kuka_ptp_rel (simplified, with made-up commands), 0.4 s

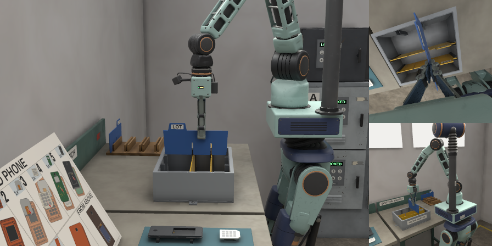R joints -54 17 -20 125 9 39 29, 338 224 168, 1 0 -100, -1 -100 0, 2. Torso joints 437. Base. Camera 291 1715 514, 7 -98 -21, -100 -7 -1

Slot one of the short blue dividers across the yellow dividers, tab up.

PTP_REL {A1 1.55, A2 4.12, A3 1.66, A4 0.96, A5 2.41, A6 -4.90, A7 -2.00}
GRIP(0.0)
